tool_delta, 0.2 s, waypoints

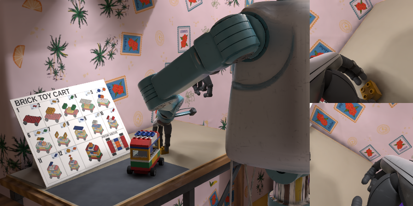R 171 378 1662, 0 100 0, -47 0 88, 17, tips 17 25 106, 17 70 108, 6 43 74. L 16 547 1604, 0 100 0, 44 0 -90, 42, tips 15 -18 124, 24 -76 126, 6 -75 126. Base. Camera 585, -1 23 97, 100 2 0

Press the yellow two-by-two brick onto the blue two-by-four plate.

R500500500500500500501t500500500i500500500m500500500 L500500509500500500501t500500500 B500500500
